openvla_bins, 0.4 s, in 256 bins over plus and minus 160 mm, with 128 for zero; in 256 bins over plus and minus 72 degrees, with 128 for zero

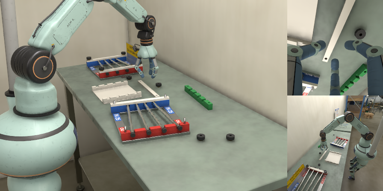R 24 -103 1718, 7 92 38, 98 -14 17, 43, tips 0 -29 147, 25 15 146, -25 14 146. Base. Camera 623, -4 -93 -37

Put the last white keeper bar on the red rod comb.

131 139 147 125 117 125 79 128 128 128 128 128 128 128 128 128 128 128 128
